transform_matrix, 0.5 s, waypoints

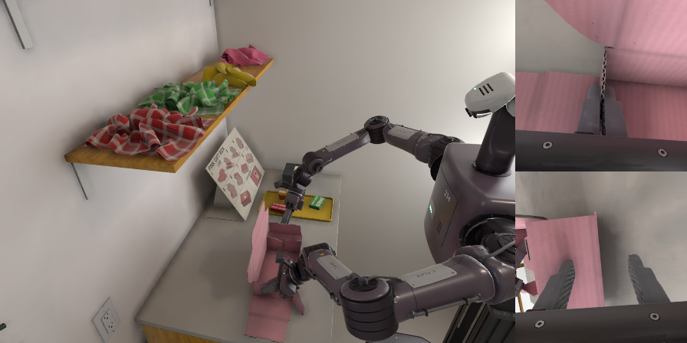R 591 -190 66, 24 68 -69, 0 -71 -71, 56. L 605 102 41, 75 2 -67, 3 -100 0, 2. Base. Camera 433 752 911, 22 -82 -53, -97 -23 -5
right matrix: 0.970 -0.001 0.244 0.591 -0.173 -0.708 0.685 -0.190 0.172 -0.706 -0.687 0.066; gripper: 0.056
left matrix: 0.666 0.029 0.745 0.605 0.020 -1.000 0.022 0.102 0.746 0.001 -0.666 0.041; gripper: 0.002
base: 0.000 0.000 0.000

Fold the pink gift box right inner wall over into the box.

right matrix: 0.970 -0.005 0.242 0.590 -0.161 -0.757 0.633 -0.124 0.180 -0.653 -0.736 0.076
left matrix: 0.673 0.026 0.739 0.605 0.016 -1.000 0.020 0.102 0.739 -0.001 -0.673 0.037; gripper: 0.000
